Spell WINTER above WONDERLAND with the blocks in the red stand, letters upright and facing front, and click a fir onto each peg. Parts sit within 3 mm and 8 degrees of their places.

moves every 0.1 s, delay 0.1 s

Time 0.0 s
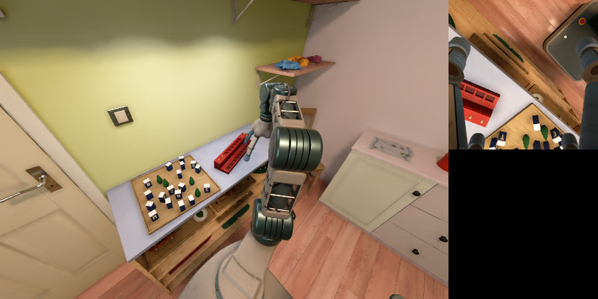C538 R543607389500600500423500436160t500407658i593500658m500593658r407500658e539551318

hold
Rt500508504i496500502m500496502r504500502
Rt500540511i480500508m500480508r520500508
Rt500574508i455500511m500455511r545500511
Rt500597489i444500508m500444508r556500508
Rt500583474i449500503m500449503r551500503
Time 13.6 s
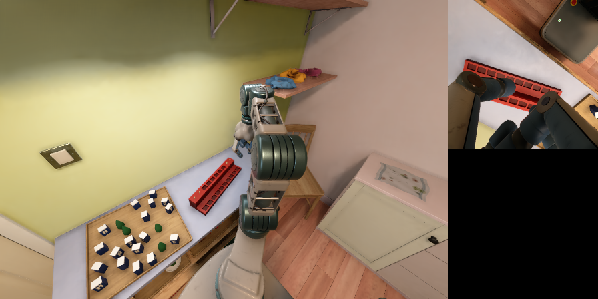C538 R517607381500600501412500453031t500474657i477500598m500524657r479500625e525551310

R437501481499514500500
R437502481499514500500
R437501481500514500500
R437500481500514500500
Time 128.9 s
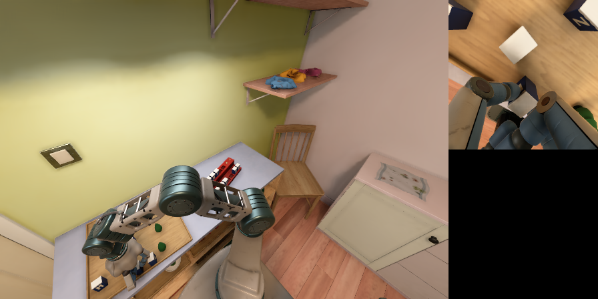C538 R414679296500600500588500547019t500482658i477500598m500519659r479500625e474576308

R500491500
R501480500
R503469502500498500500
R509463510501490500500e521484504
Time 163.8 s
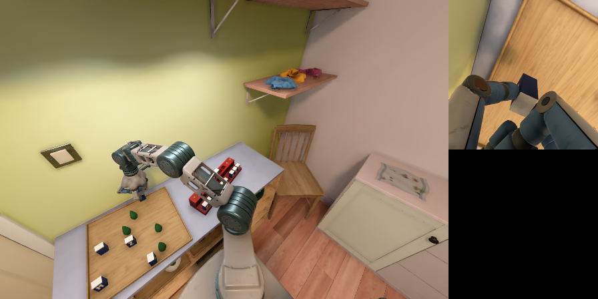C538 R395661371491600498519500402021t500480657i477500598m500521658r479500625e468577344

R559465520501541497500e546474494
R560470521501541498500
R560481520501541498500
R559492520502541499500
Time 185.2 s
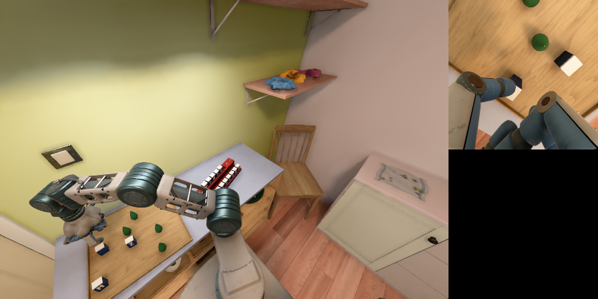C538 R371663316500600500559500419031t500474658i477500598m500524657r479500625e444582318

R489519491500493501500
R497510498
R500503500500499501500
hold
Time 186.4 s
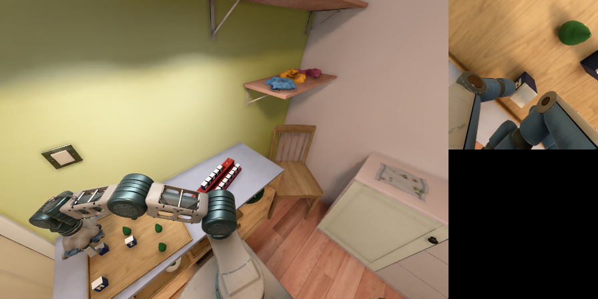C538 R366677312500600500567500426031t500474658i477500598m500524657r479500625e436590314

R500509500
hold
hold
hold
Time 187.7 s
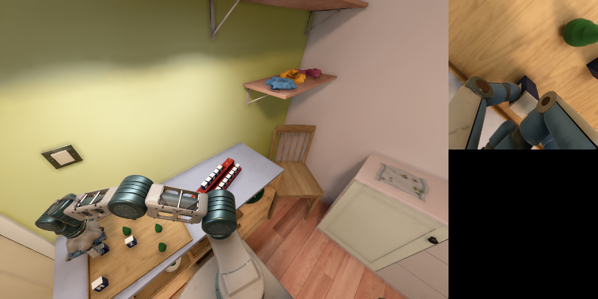C538 R366680312500600500567500426019t500482658i477500598m500520659r479500625e435592315

Rm500486493
hold
hold
R500497500
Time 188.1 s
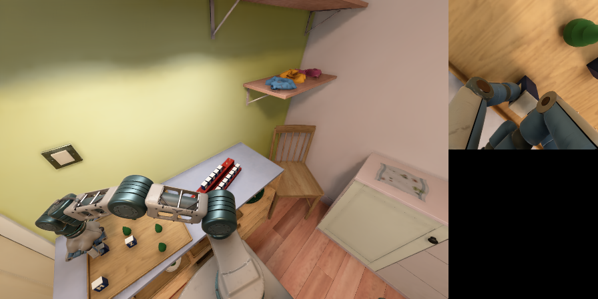C538 R366680312500600500567500426019t500482658i477500598m500519658r479500625e435592315

R500491501
R502479502500502500500
R507469506500504500500e513487504
R519462516501511500500
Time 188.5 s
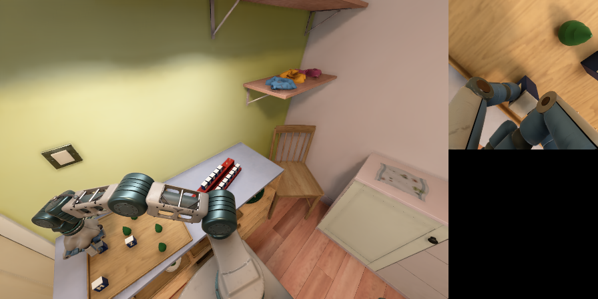C538 R367674313500600500565500424019t500482658i477500598m500520658r479500625e436590315

R532460528501520500500
R541458536501526501500
R547460541502529500500
R549466542502530500500
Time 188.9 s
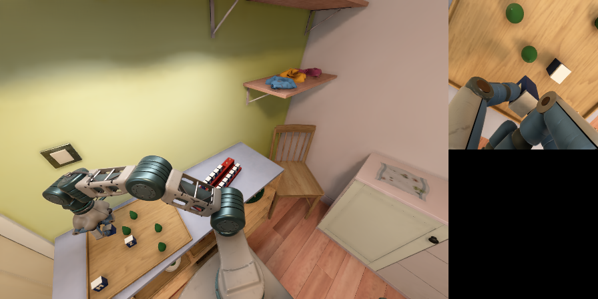C538 R381656325498600502540502408019t500482658i477500598m500520658r479500625e450578320

R549474542501530500500
R550484543501531501500e546484514
R550493543501531501500e543490513
R549499542501530501500
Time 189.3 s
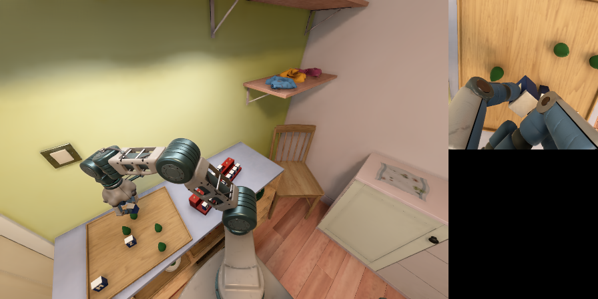C538 R404647345498600505491504401019t500482658i477500598m500520658r479500625e475567328

R548500542501530501500
R548500542501530501500
R549500542501530502500
R549500542501530502500
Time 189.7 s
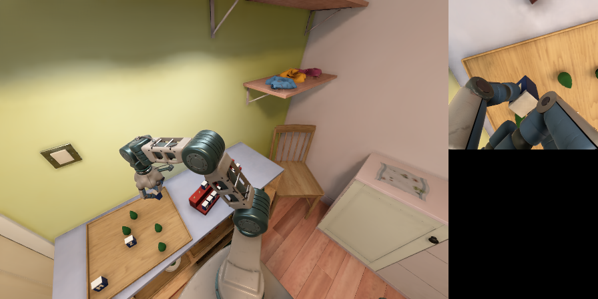C538 R422647361498600507454505412019t500482658i477500598m500520658r479500625e487563331

R549500542501530502500
R548500542502530502500
R548500542501530503500e528499507
R548500542501530503500e527501507
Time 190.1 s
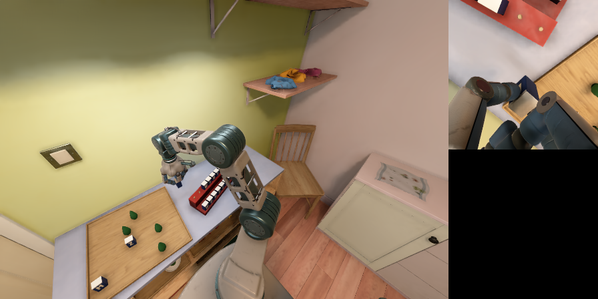C538 R443647379497600510420504441019t500482658i477500598m500520658r479500625e500561334

R549500542501530503500e525502508
R549500541501530503500
R548500542501530504500
R548500542501529504500
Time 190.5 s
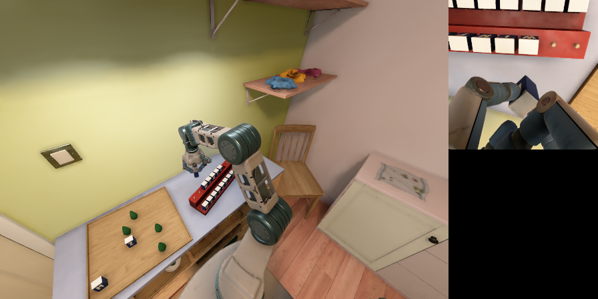C538 R464647397497599512402499481019t500482658i477500598m500520658r479500625e511561338

R548500542501529504500
R548499542501530504500
R547499541501529505500
R543500537501526504500e517511515
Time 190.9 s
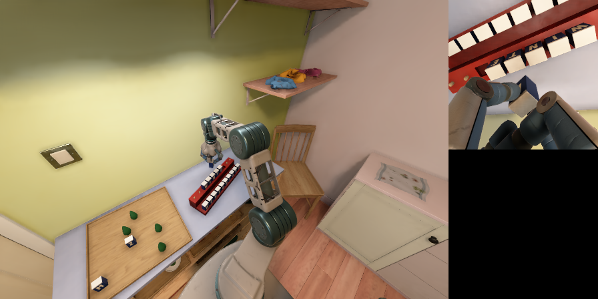C538 R484647415496599514403493525019t500482658i477500598m500520658r479500625e519563344

R538501532501523504500
R525506522501516503500
R514511513501509501500
R505514505
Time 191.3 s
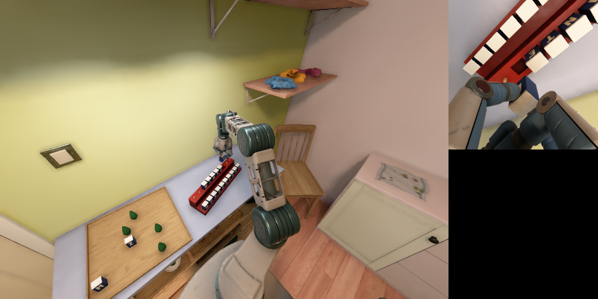C538 R498649427496599516416488552019t500482658i477500598m500519658r479500625e525567351

R501514501501501500500
R500509500
R500503499500500500500
hold
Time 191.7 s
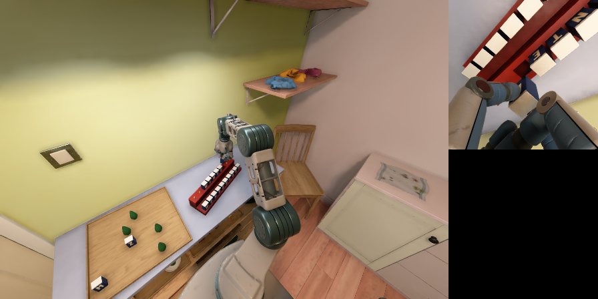C538 R499653428496599516416488553019t500482658i477500598m500519658r479500625e525568352

hold
hold
R500505500
R499511500499500499500
R499516500
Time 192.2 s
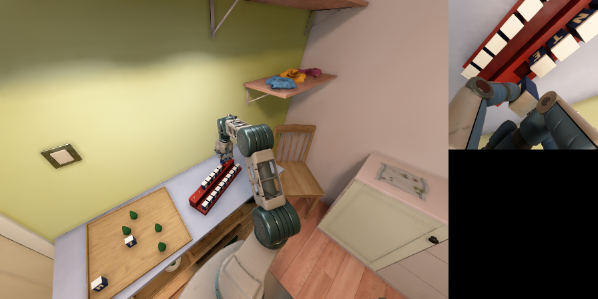C538 R499655427496599516416488553019t500482658i477500598m500519658r479500625e524569353

R499517501
R500515500
R500512499
R500509498
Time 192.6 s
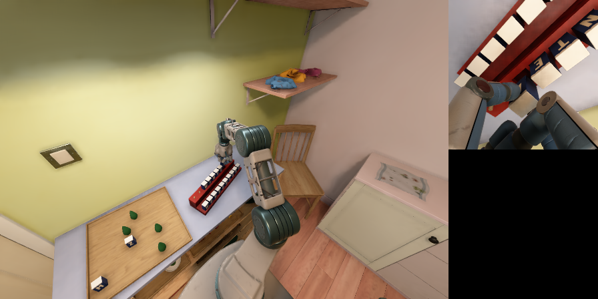C538 R498662427497599515416489553019t500482658i477500598m500519658r479500625e523571354

R501506497
R501505496
R500505496
R500505498498500499500
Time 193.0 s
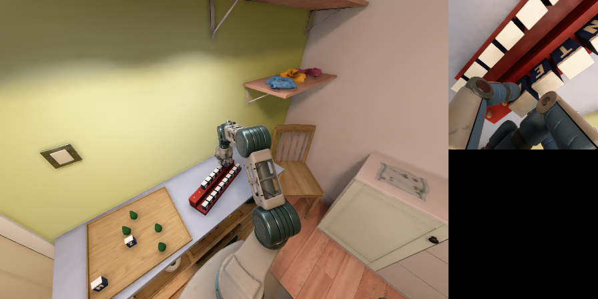C538 R499664426497599516416489553019t500482658i477500598m500519658r479500625e524571354

R500504501496500499500
R499505505492500499500
R499504507490500498500
R499503505493500498500
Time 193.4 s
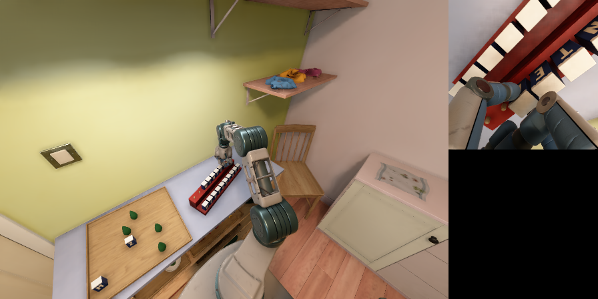C538 R499666427498600507416494554019t500482658i477500598m500519658r479500625e522573358

R499501502497500499500
hold
hold
hold
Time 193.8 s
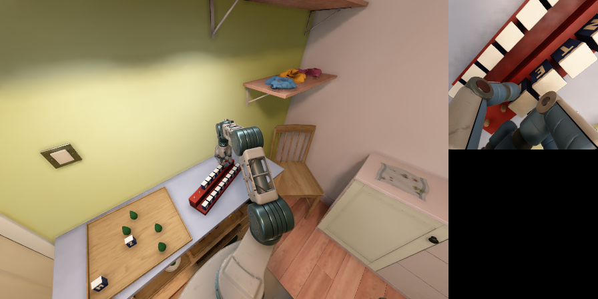C538 R498667428500600503416498554019t500482658i477500598m500519658r479500625e520576362

Rt500490498m500508500
Rt500491498m500507499
Rt500491497
Rt500493500
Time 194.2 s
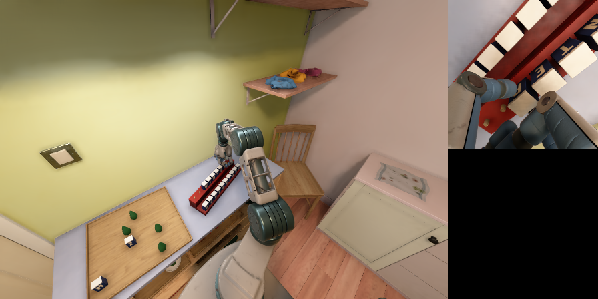C538 R498667428500600503416498554033t500473656i477500598m500525657r479500625e520576362

Rt500498501m500500501
Rt500501502m500499500
Rt500503501m500498500
Rt500503501
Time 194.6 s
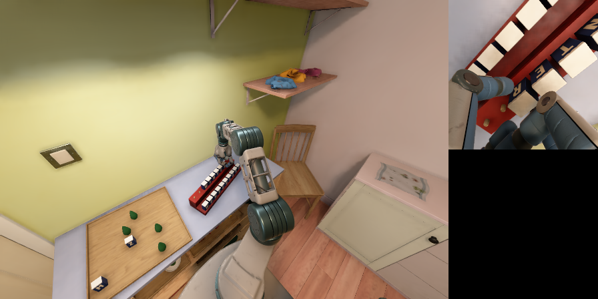C538 R498667428500600503416498554034t500472657i477500598m500525658r479500625e520576362

hold
Rt500501500
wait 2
R500496500
R500492500
R498483499
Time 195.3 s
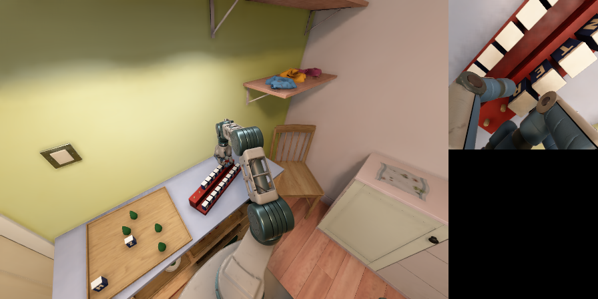C538 R498666428500600503416498554031t500474657i477500598m500524657r479500625e520575361

R494476496500499500500
R482477488500497500500
R468484479500494500500
R456492471499492499500e484492483
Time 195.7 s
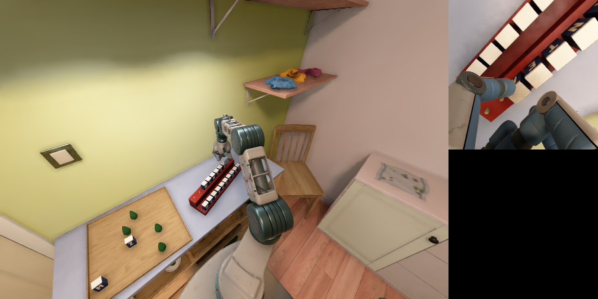C538 R495658426499600503415498553031t500474657i477500598m500524657r479500625e519572359

R450497467499490499500e481495484
R449499465499490500500
R449500465499490500500
R448500465500490500500
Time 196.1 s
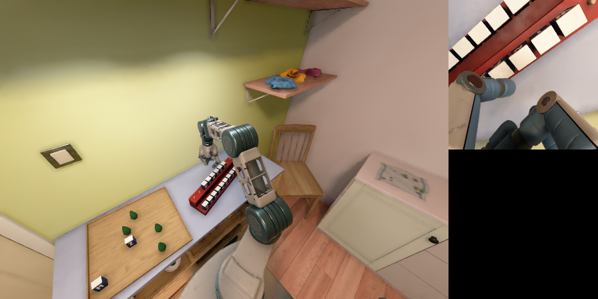C538 R472656410500600502408499539031t500474657i477500598m500524657r479500625e509568351

R448500466500490500500
R448500466499490500500
R448500466499490500500e474502491
R449500465499490500500e474504491
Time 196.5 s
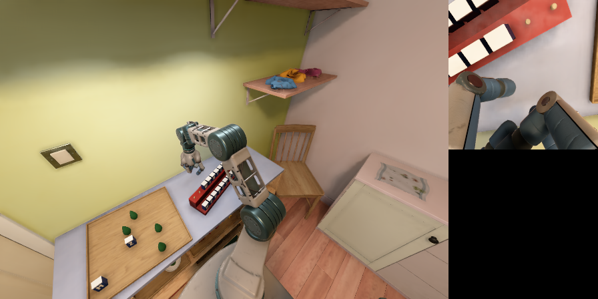C538 R453656398500600502404499527031t500474657i477500598m500524657r479500625e501567347

R449500465499490500500e471504492
R448500466500490500500e470506491
R448501466500490500500
R449500465499490500500
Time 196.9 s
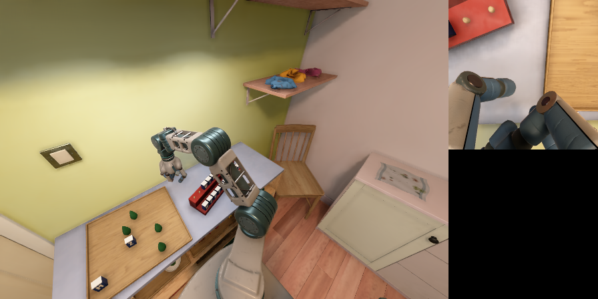C538 R428656381500600502401500510031t500474657i477500598m500524657r479500625e485570342

R449500466499490500500
R448500466500490500500
R448500465500490500500
R449501466500490500500
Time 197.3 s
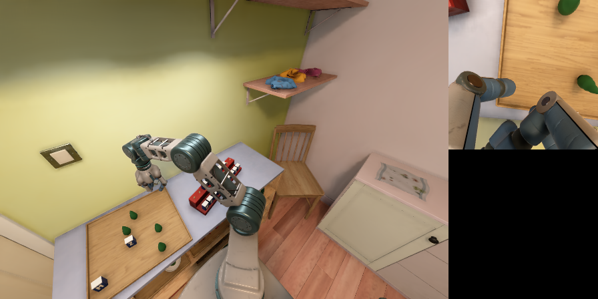C538 R406656366500600501400500496031t500474657i477500598m500524657r479500625e469573338

R451505468499490501500e464517490
R458515472499492501500
R467523478500494500500
R479522486500496500500
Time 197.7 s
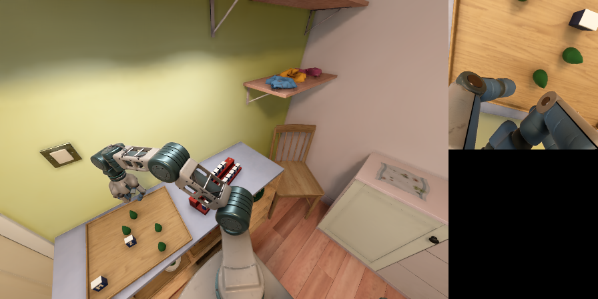C538 R389658354500600500401500484031t500474657i477500598m500524657r479500625e457578335

R490516493500498501500
R498508498500499501500
hold
hold
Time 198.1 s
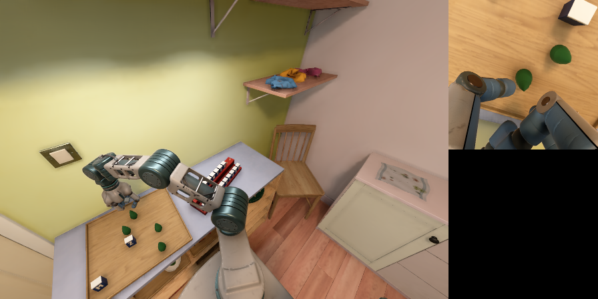C538 R383665350500600500402500480031t500474657i477500598m500524657r479500625e451582333

hold
hold
Rt500497501i501500507m500503501r498500504
Rt500481506i517500537m500520506r485500521
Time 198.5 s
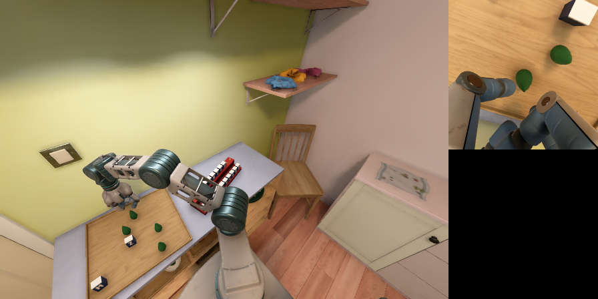C538 R383665350500600500402500480031t500474657i477500598m500524657r479500625e451582333

Rt500458506i562500563m500545506r458500534
Rt500443500i594500555m500559501r440500529
Rt500455495i600500526m500551494r447500514
Rt500473494i566500502
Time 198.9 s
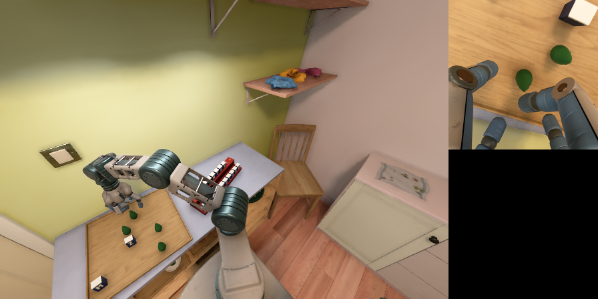C538 R383665350500600500402500480128t500424663i541500663m500571664r434500660e451582333

Rt500489496i537500493r481500497
Rm500506498
hold
Rt500506500i499500499m500497500r503500500
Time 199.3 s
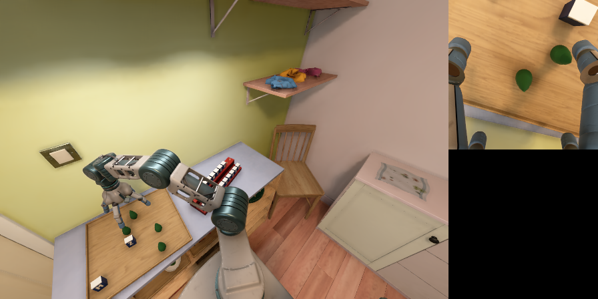C538 R383665350500600500402500480160t500407658i591500659m500592657r409500658e451582333

Rt500526506i483500505m500483505r517500505
Rt500530506m500483505r517500505
Rt500531503i483500504m500483504r517500504
Rt500531500i483500503m500483503r517500503
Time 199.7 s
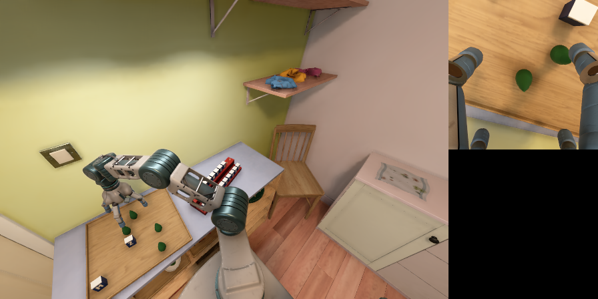C538 R383665350500600500402500480127t500433663i579500662m500579661r421500662e451582333

Rt500530497i483500502m500483502r517500502
Rt500528495i483500502m500483502r517500502
Rt500519495i483500500m500483500r517500500
Ri483500500m500483500r517500500
